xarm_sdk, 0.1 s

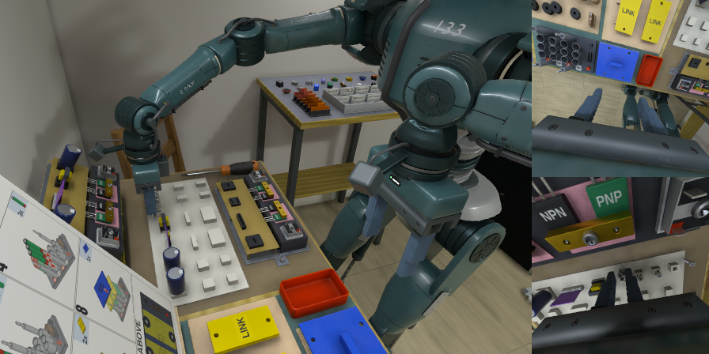R 604 -121 37, 0 0 -100, 0 -100 0, 17. L 329 274 216, 0 0 -100, 0 -100 0, 62. Base. Camera 609 520 534, -32 -76 -56, -94 35 6
right.set_servo_cartesian([604.2, -121.4, 37.4, -180.0, 0.0, 0.3])
right.set_gripper_position(134)
left.set_servo_cartesian([329.4, 274.3, 216.0, -180.0, 0.1, 0.3])
left.set_gripper_position(481)
base.move(0.0, 0.0, 0.0)

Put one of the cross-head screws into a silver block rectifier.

right.set_servo_cartesian([604.2, -121.2, 37.6, -180.0, 0.0, 0.3])
right.set_gripper_position(56)
left.set_servo_cartesian([329.3, 274.3, 216.0, -179.9, 0.2, 0.3])
base.move(-0.2, -0.1, 0.0)
